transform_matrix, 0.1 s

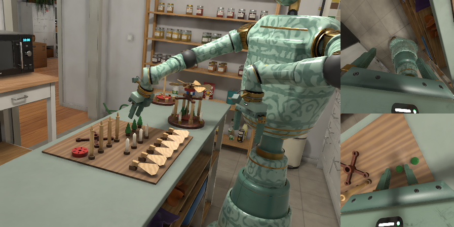R 578 -273 91, 20 -33 -92, -85 -52 0, 38. L 298 163 160, -1 0 -100, 0 -100 0, 110. Base. Camera 941 908 504, -40 -87 -30, -92 39 10
right matrix: 0.483 -0.853 0.197 0.578 -0.787 -0.522 -0.328 -0.273 0.383 0.004 -0.924 0.091; gripper: 0.038
left matrix: 1.000 0.000 -0.009 0.298 0.000 -1.000 0.002 0.163 -0.009 -0.002 -1.000 0.160; gripper: 0.110
base: 0.000 0.000 0.000

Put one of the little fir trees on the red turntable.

right matrix: 0.484 -0.853 0.197 0.578 -0.787 -0.522 -0.328 -0.273 0.382 0.004 -0.924 0.086
